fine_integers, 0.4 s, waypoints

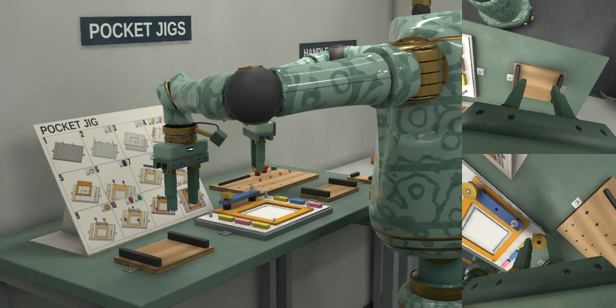R 470 -208 103, 0 0 -100, 57 -82 0, 28. L 487 264 126, 0 0 -100, 35 94 0, 50. Base. Camera -39 1518 479, 31 -93 -19, -95 -32 -2
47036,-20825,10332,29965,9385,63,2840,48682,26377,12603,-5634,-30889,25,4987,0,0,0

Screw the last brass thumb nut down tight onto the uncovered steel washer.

46760,-14783,9630,25816,18013,43,67,48693,26348,12639,-5633,-30890,34,4987,52,-117,1
